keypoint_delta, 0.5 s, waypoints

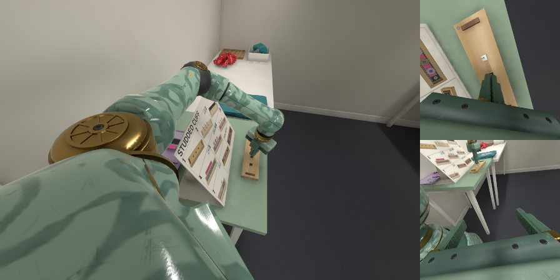R 287 499 -165, -4 42 91, 100 -3 6, 110. L 195 523 446, -8 99 13, 64 15 -76, 2. Base. Head 60 45. Camera 570, 0 70 71, 100 0 0

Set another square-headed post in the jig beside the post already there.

R500500500 L499508500497499503503500496 B500500500
